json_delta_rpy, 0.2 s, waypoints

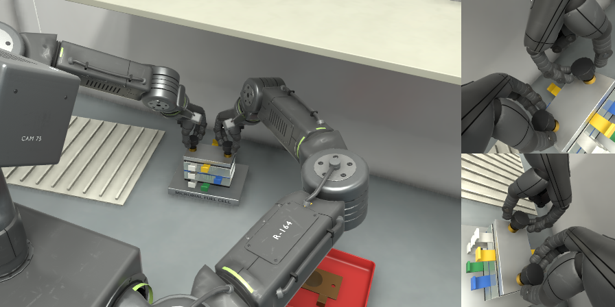R 629 -44 925, -1 -2 -100, 55 84 -2, 28, tips 12 19 105, 20 60 105, 5 60 105, -8 34 51, -18 34 47. L 614 38 924, -2 0 -100, -100 9 2, 29, tips 13 -19 105, 20 -60 106, 5 -60 105, -8 -34 52, -18 -33 47. Base. Camera -169 -349 1575, 74 27 -62, 38 -92 4

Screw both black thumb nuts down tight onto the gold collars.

{"right": {"position": {"x": -0.8, "y": 0.5, "z": -0.5}, "rotation": {"roll": 1.0, "pitch": -0.2, "yaw": 40.4}, "grip": 0.36, "thumb": {"thumb_x": -0.1, "thumb_y": 0.3, "thumb_z": 0.0}, "index": {"index_x": 0.0, "index_y": 0.2, "index_z": 0.0}, "middle": {"middle_x": 0.2, "middle_y": 0.0, "middle_z": -0.1}, "ring": {"ring_x": 0.0, "ring_y": 0.1, "ring_z": 4.1}, "little": {"little_x": 0.0, "little_y": 0.0, "little_z": 1.4}}, "left": {"position": {"x": 0.5, "y": 0.2, "z": 1.6}, "rotation": {"roll": 0.0, "pitch": -0.9, "yaw": 40.5}, "grip": 0.35, "thumb": {"thumb_x": 0.3, "thumb_y": -0.1, "thumb_z": 0.0}, "index": {"index_x": 0.9, "index_y": 0.3, "index_z": 0.0}, "middle": {"middle_x": -0.2, "middle_y": 0.2, "middle_z": 0.0}, "ring": {"ring_x": 0.0, "ring_y": 0.7, "ring_z": 1.6}, "little": {"little_x": 0.2, "little_y": 0.0, "little_z": 0.2}}, "base": {"forward": 0.7, "left": 0.2, "turn_left": 0.0}}
